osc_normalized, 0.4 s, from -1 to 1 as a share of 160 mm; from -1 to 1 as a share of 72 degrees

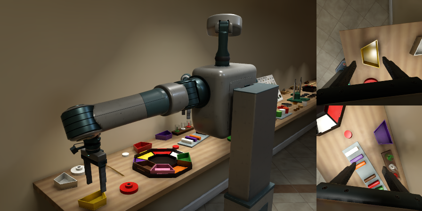R 597 -414 177, 0 0 -100, 86 -51 0, 94. L 371 481 96, -1 -1 -100, 100 4 -1, 95. Base. Camera -639 1086 764, 69 -68 -26, -71 -71 -1

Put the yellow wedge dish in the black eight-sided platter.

[0.000, 0.000, 0.000, 0.000, 0.000, 0.000, -0.48, 0.000, 0.009, -0.001, 0.004, -0.004, -0.005, -0.48, 0.000, 0.000, 0.000]
